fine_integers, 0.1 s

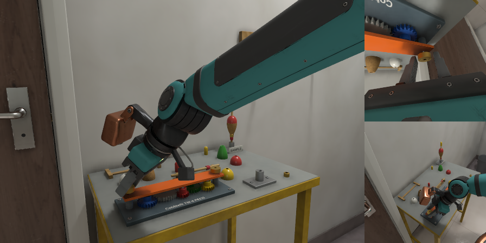R 398 441 63, 19 59 -78, -95 31 0, 36. Camera -78 287 289, 98 7 -17, 6 -100 -2
39760,44122,6299,-14989,20658,5227,3573

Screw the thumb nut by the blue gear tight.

39736,44178,6262,-15841,21846,4186,3573
